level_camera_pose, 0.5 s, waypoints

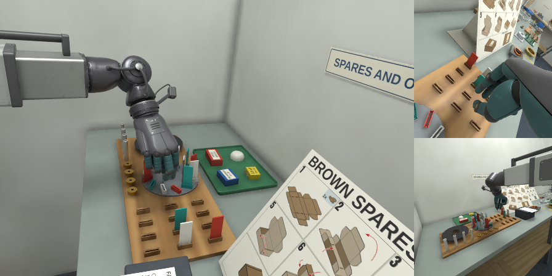R -62 357 544, 7 99 9, 55 3 -84, 10, tips 15 35 122, 24 60 122, 6 61 123, -8 31 79, -18 32 70. Base. Camera 1335, 4 43 90, 100 -9 0
R484589386507599509555503416010t500500500i500500500m500500500r500500500l500500500 B500500500

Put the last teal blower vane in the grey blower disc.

R494594369515598511537505407010t499500500m500501500
